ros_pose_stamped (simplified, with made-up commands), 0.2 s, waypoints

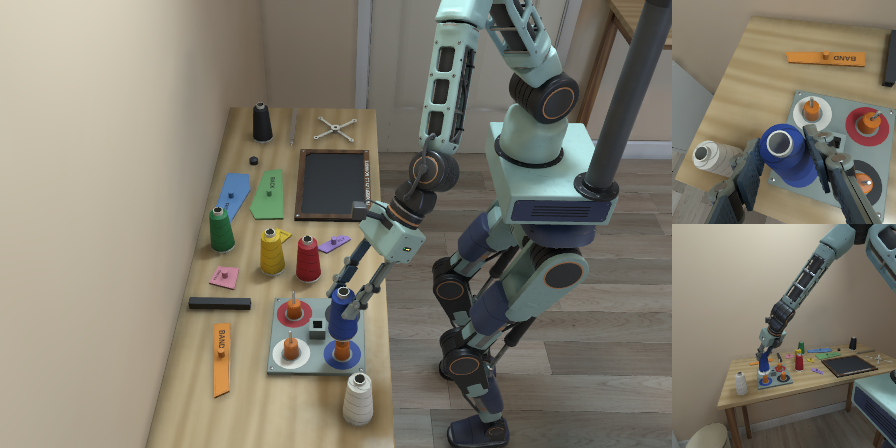R 433 407 176, 51 29 -81, 50 -87 0, 44. Base. Camera 446 1174 1057, 1 -74 -67, -100 -1 1
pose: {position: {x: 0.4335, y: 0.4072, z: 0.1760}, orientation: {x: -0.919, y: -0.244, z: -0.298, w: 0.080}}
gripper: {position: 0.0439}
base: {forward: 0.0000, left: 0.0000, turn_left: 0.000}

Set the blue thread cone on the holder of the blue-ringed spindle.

pose: {position: {x: 0.4335, y: 0.4072, z: 0.1660}, orientation: {x: -0.919, y: -0.244, z: -0.300, w: 0.079}}
gripper: {position: 0.0343}
